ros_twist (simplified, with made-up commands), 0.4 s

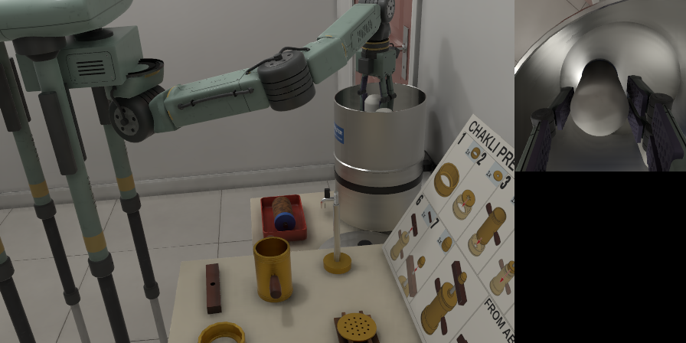R 775 151 275, 0 0 -100, 67 -74 0, 56. Base. Camera 542 -1100 744, -6 89 -45, 100 2 -8

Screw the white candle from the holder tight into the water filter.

twist: {linear: {x: 0.000, y: 0.001, z: 0.000}, angular: {x: 0.00, y: 0.00, z: 1.96}}
gripper: {position: 0.056}
cmd_vel: {linear: {x: 0.000, y: 0.000}, angular: {z: 0.000}}
